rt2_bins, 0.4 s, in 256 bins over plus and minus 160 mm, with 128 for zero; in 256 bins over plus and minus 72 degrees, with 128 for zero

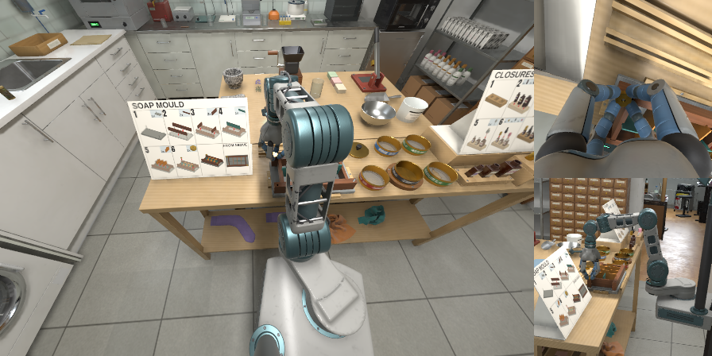R 523 219 83, 0 0 -100, -22 -98 0, 20, tips 0 -19 156, 20 0 157, 0 20 157, -19 0 157. Base. Camera 13 174 605, 59 9 -80, 15 -99 0

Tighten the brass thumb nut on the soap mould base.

0 128 128 127 128 129 100 247 128 127 129 128 128 128 128 128 128 128 128 128 128 128 128
